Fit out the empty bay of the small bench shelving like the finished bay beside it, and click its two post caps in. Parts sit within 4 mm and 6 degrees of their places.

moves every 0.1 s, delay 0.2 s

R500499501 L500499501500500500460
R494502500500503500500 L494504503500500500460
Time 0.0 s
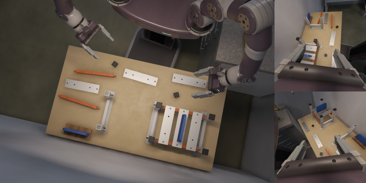C583 R465789336561561450440495420094e445687375 L562783294431572491518529594094e587682330

R485506499501507501500 L483510505501500500460
R474511499502512501500 L470517508502499499488
R466514498502516501500 L461522511502499499500
R461516497502518501500 L456526513503499499500
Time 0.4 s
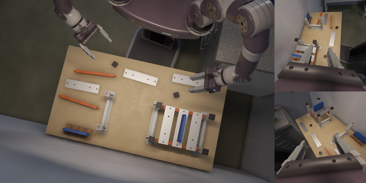C583 R461791335557562446434495425094e443688375 L557787295431572492518528594046e586683328

R460517497503519501500 L455527513503499499500
R460517497503520501500 L455527513503499499500
R460517498503520501500 L456527513503499499500
R460516498503520500500 L456528514
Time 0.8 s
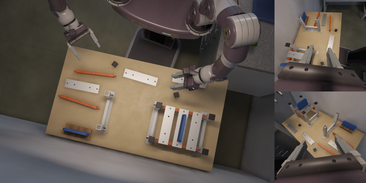C583 R445798333541565436417497444094e436693378 L538798299433574494517523596046e577688320

R460516498503519500500 L457527513502499500500
R461516499503519500500 L456527512503499500500
R462516499503519500500 L456528512503499499500
R468513499503516501500 L456527512502499499500
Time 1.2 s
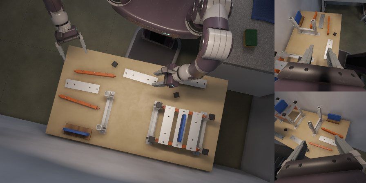C583 R427805332522567429405500470094e429699379 L518811305433574497516519597046e561697313

R476509500502512501500 L456527512502499500500
R486505500501508500500 L456527512503499500500
L456527512503499500500
R500499500 L456527512502499500500
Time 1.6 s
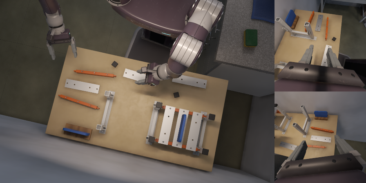C583 R414811331507570429400501491094e426703379 L498823310434576499515514598046e541709312

L456527512502499500500
L455527512502499500500
L455527512503499500500
L455526511503499500500
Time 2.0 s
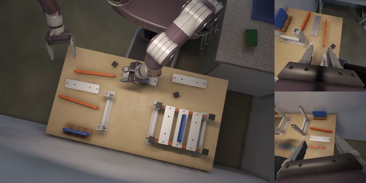C583 R413811331506570429400501492094e425704379 L478835315435576502514510598046e523721317

L456527511503499500500
L455527511502499500500
L455526511502499500500
L456526511503499501500
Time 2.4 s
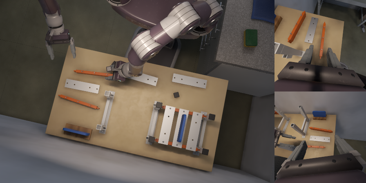C583 R413811331506570429400501492094e425704379 L458848320436577505514505599046e510734323

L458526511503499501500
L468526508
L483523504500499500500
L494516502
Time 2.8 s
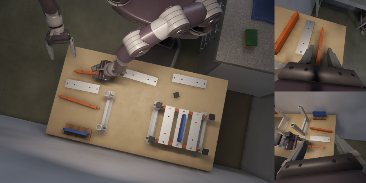C583 R413811331506570429400501492094e425704379 L440860325436577508513500599046e501749330

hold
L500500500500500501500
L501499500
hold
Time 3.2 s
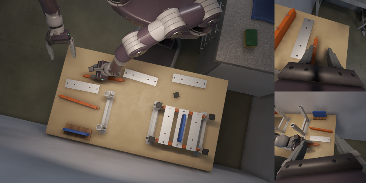C583 R413811331506570429400501492094e425704379 L437866325436577507512500599046e499758332

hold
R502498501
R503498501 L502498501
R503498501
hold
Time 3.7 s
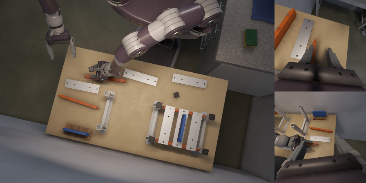C583 R413811331506570429400501492094e425704379 L437866325436577508512500599046e499758332

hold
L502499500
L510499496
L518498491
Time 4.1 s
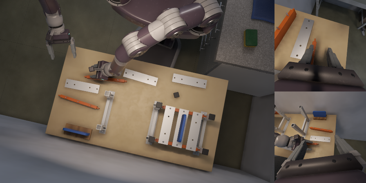C583 R414811331506570429400501492094e426703379 L437865325436577508512500599046e499757332

L526498487500499501500e505494483
Re500500500 L529499487e508495482
L525499488
L519499491
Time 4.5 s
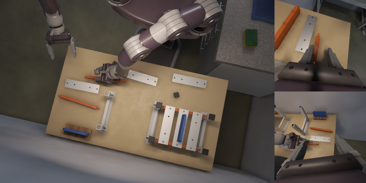C583 R414811331506570429400501492094e426703379 L445865321436576507511500599046e501755328

L511499496
hold
hold
L500509500501499500500
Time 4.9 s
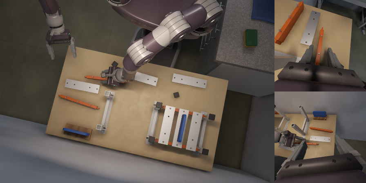C583 R414811331506570429400501492094e426703379 L452865318436576507511500599046e505754323

L500518500
L501519500
L502516500
L502509500
